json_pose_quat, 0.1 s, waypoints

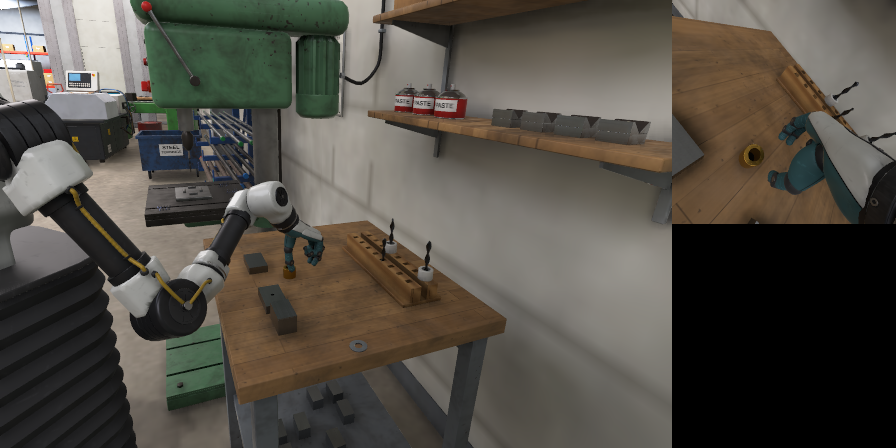R 479 -397 48, 0 0 -100, 91 -42 0, 50, tips 15 14 124, 24 79 125, 6 79 125, -10 40 66, -22 39 60. Camera -329 -813 489, 87 35 -34, 38 -92 3
{"arm": {"position": [0.479, -0.397, 0.048], "rotation": [0.001, -0.844, -0.537, -0.002], "gripper": 0.050, "thumb": [0.015, 0.014, 0.124], "index": [0.024, 0.079, 0.125], "middle": [0.006, 0.079, 0.125], "ring": [-0.010, 0.040, 0.066], "little": [-0.022, 0.039, 0.060]}}

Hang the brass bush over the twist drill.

{"arm": {"position": [0.480, -0.370, 0.048], "rotation": [0.001, -0.843, -0.537, -0.002], "middle": [0.007, 0.079, 0.125], "ring": [-0.010, 0.041, 0.066], "little": [-0.021, 0.039, 0.059]}}
